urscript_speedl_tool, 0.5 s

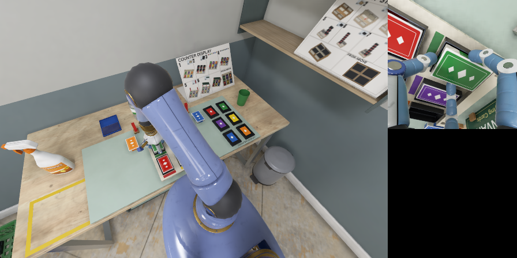R -198 727 417, -2 100 3, -47 -4 88, 57, tips 0 -35 146, 33 17 146, -34 17 146. Base. Camera 780, 0 81 59, 100 0 0

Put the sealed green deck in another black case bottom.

speedl(in_tool([0.000, 0.000, 0.001, 0.00, 0.00, 0.00]), a=5)
rq_move(117)
set_thumb([0.000, -0.023, 0.002])
set_index([0.029, 0.016, 0.004])
set_middle([-0.026, 0.016, 0.004])
set_base([0.000, 0.000, 0.000])
